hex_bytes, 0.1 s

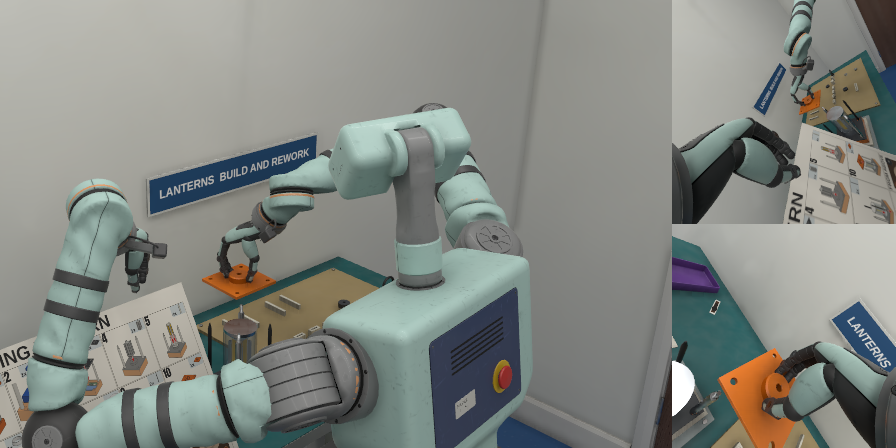R -140 762 1564, -1 100 0, -89 -1 46, 31, tips 13 17 105, 20 60 105, 5 61 105. L -264 634 1261, 1 99 17, -5 17 -98, 9, tips 13 -29 105, 18 -50 105, 4 -50 106. Base. Camera 957, 2 39 92, 100 -5 0

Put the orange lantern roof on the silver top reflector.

8F87637D9800800800CE9800800800800800800800800800800800800800800800E56800800800800800800800800800800800800
